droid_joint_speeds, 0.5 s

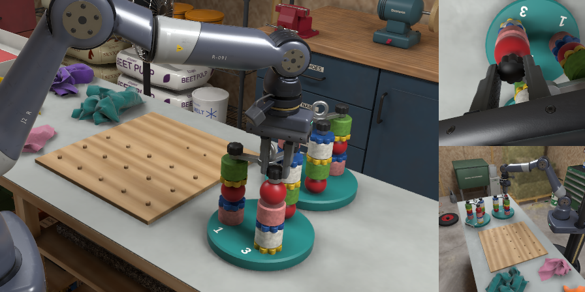R joints 17 42 55 0 82 123, 590 -159 208, 0 0 -100, -65 76 0, 29. Torso joints 521. Base. Camera 49 -909 719, 43 78 -45, 88 -47 4

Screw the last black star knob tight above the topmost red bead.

[0.00, 0.00, 0.00, 0.00, 0.00, 0.01, 0.58, 0.000, 0.000, 0.000, 0.000]
